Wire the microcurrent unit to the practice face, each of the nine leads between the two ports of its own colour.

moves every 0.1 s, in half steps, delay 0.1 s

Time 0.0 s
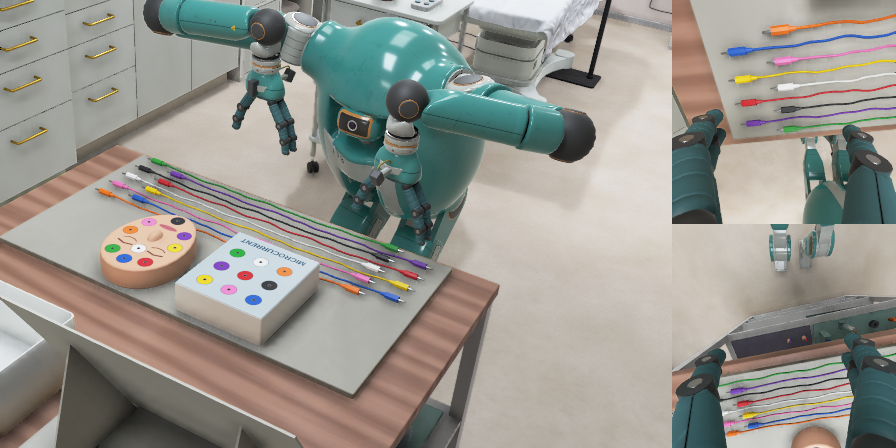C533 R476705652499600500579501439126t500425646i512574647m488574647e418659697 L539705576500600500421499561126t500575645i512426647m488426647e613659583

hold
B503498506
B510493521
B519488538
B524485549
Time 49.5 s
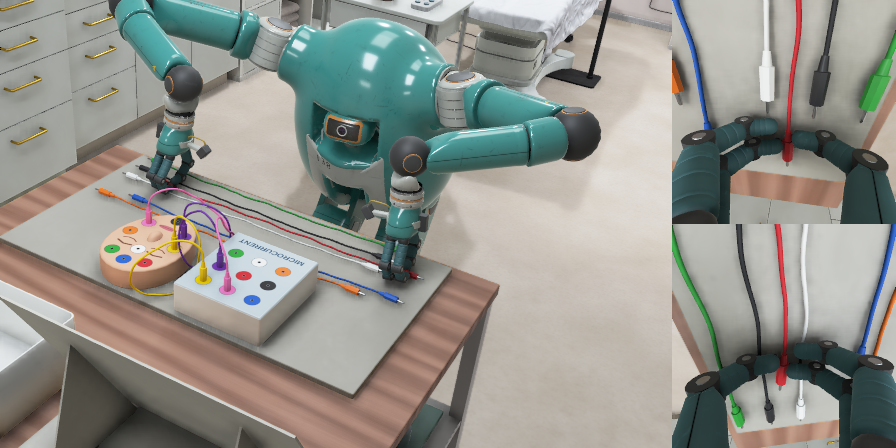C533 R430729631487599498453492412008t500488628i512517629m488509629e400654695 L547730567505599487547509588011t500517628i512486630m488491630e617660587

Ri500492498 L502514502m500499500
Rt500508495i500492498m500492496 Li500502501
Rt500508495 Lt500497500i500502499m500502499
Rt500509495m500491496 Lt500493498i500505498m500506497
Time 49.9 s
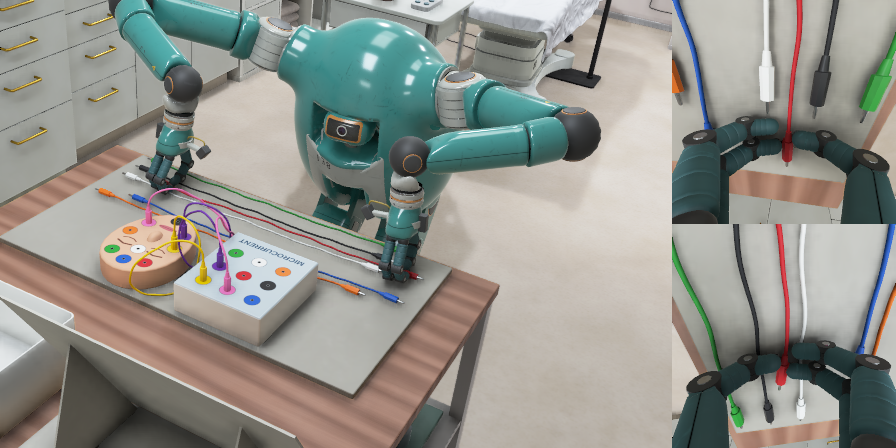C533 R430729631487599498453492412007t500488628i512515629m488509630e400654694 L547730567505599487547509588010t500516627i512487630m488491630e617660587

Ri500492498 Lt500490496i500508496m500509495
Li500507498
L500510498500500500500t500492498
Lt500492498m500508497
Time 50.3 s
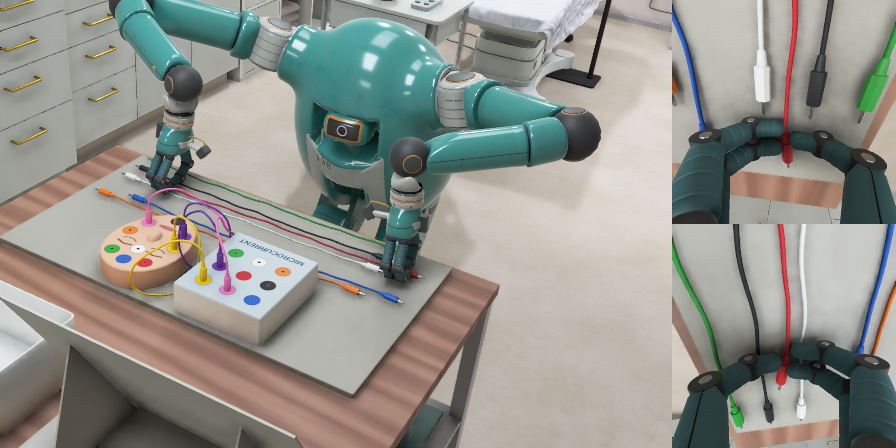C533 R430729631487599498452491412006t500489629i512515629m488510630e400654694 L547730567506599488547508588004t500514626i512493627m488492629e617660587

Lt500491498i500503499m500509497
Lt500491497
hold
R502504502t500511493i500489496m500488494 L498508496t500488495i500506497m500512494
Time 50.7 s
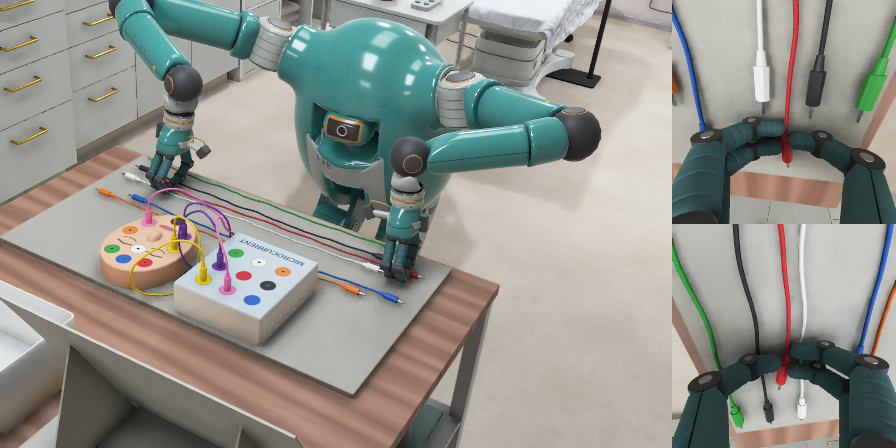C533 R430729631487599498452491412006t500489629i512515629m488510630e400654694 L547730567505599488547508588004t500513627i512493628m488492630e617660587

R504498502500500498500t500512492i500489495m500487493 L498502498500500502500i500507497
R504484500496502496500t500512492 L496490498499498508500t500487494m500513494
R502466498489508493500t500513492i500493497m500486493 L496470498500494516500t500487493i500506497
R503448494481512490500t500513491 L496448500503492525500t500489494i500504498m500512495
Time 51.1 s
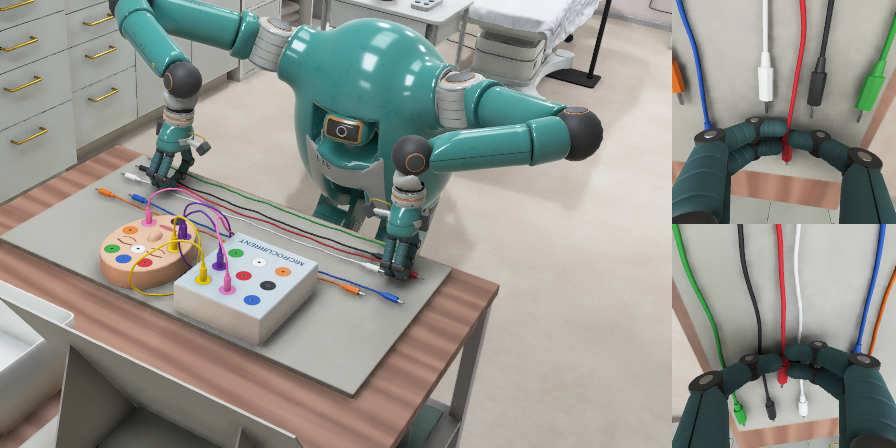C533 R431727631489599496451491413002t500490629i512508627m488510630e400654696 L547728567502599488546510588001t500512628i512495628m488492630e618660588

R503430488476514485500 L492430501503492530500t500492496i500502499m500510496
R502420480472516481500 L486418496502490532500t500494497i500501500m500509497
R498416468470518479500t500514491i500494497m500485493 L479414490504490533500
R495418455470516479500t500511492i500496498m500487494 L472414483504490535500t500493496
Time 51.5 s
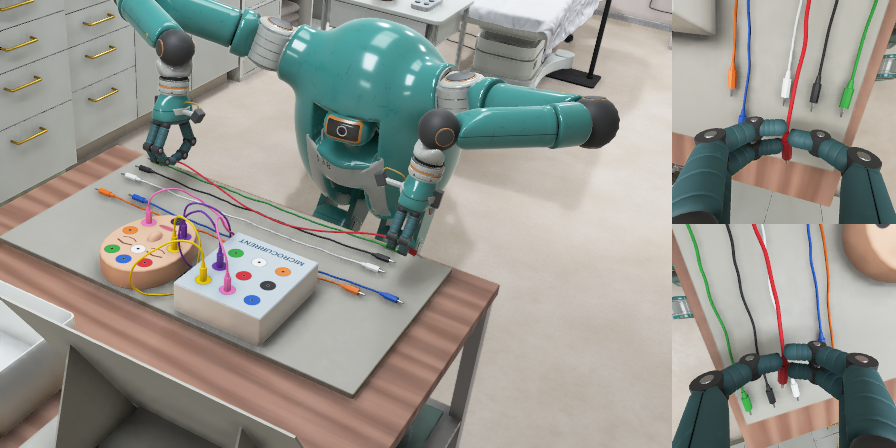C533 R431709626501597475438481424001t500490629i512508628m488510630e399651708 L543710566477597490535518592002t500512630i512495629m488492631e627656595

R492426445470516479500t500508495i500499499m500490496e504488517 L464418476504490535500
R489434434470514479500t500507496i500499500m500491497 L457424469504490535500
R486444426470514479500i500499500 L450432460502490534500e492490497
R483454422470512479500 L445442454502490534500
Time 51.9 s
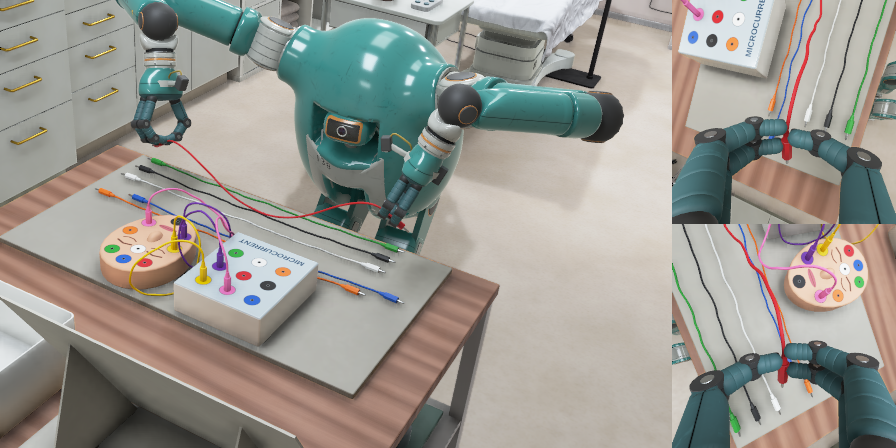C533 R430695613511589456428476435002t500490630i512509629m488509631e400649710 L535694561457590490524523594002t500512630i512495629m488492632e628655597

R481464417468512478500t500509494i500497498m500489495 L439452449502490534500
R482470413468510476500t500510493i500496497m500488494 L436462446502490534500t500492495m500510495
R484474410468506476500t500512492i500495497m500487494 L432466446502492536500t500490495i500504498m500511495
R488478410468502476500t500513491i500494497m500486493 L429472450502492534500t500489493i500505497m500512494
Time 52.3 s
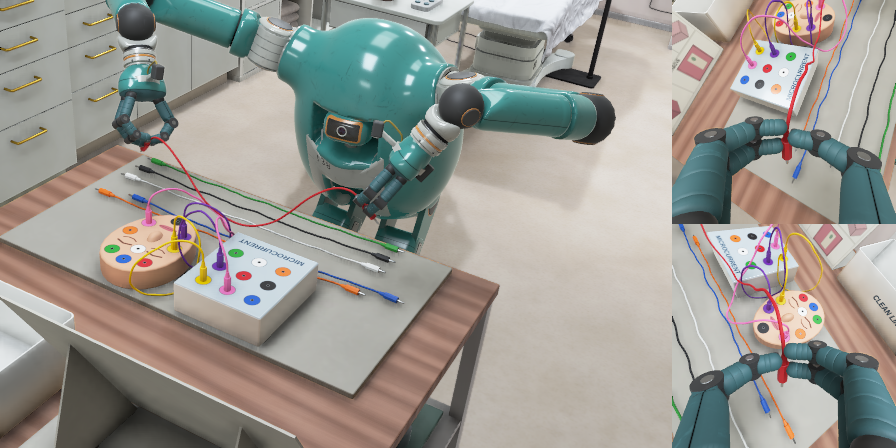C533 R426687594520574436419476446002t500489630i512508629m488509631e400651706 L521684549436576487511526596002t500512630i512495629m488493632e623654593

R492482409468500476500t500514490i500493496m500485492e499524456 L423476453502490534500t500487492i500506496m500513493
R496486409470496477500t500515489m500484491e502528450 L418480461502490534500t500486491i500507496m500515492
R505492406470492477500i500493496 L413488468502490536500t500485490i500508495m500516491
R513502407472486477500 L410500478502490534500
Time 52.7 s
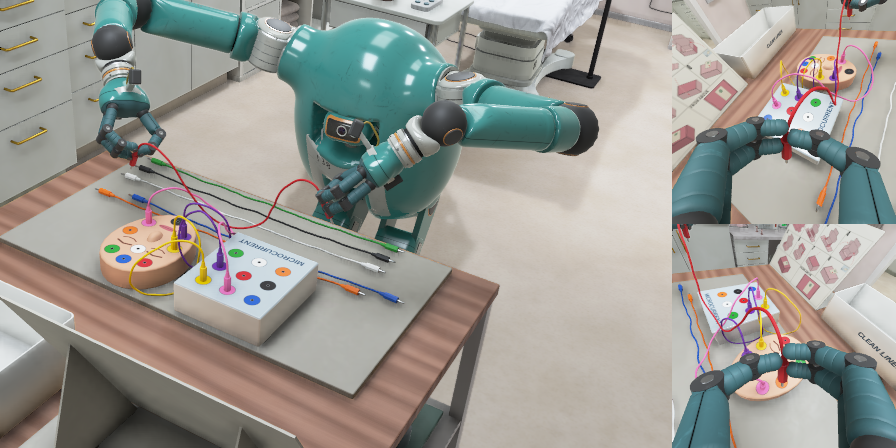C533 R426683574534553423416480450001t500490630i512507628m488509632e400657695 L504678540420557484498525597000t500512630i512496629m488492632e615657587

R522510410472482477500 L409510488502490534500e458518477
R528528415474480477500 L412528494502490534500t500485490
R529548425476478479500 L422548495502490536500
R525564440478474481500e552620417 L436566495502490536500
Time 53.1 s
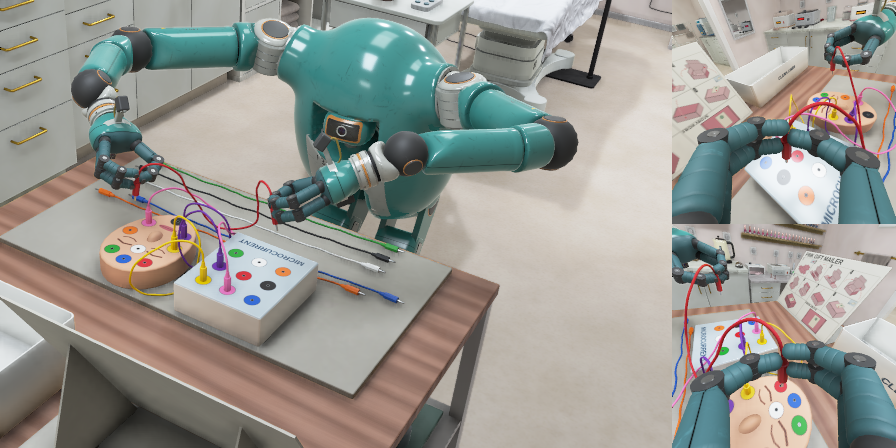C533 R432688553555528421422485440001t500490630i512507628m488509631e405679673 L482683537408532477483519597000t500511630i512497629m488492632e604665581

R513568459478474481500m500484492e563612425 L458570495502490534500
R507566477482476484500t500511492i500497498m500487494e566582433 L474560499502492532500
R503550490487482488500t500508495i500500499m500490496e556544446 L488544501503494525500t500487491i500505496m500515492
R502530496491488493500e540516462 L496530500502496516500t500489493i500504498m500513494
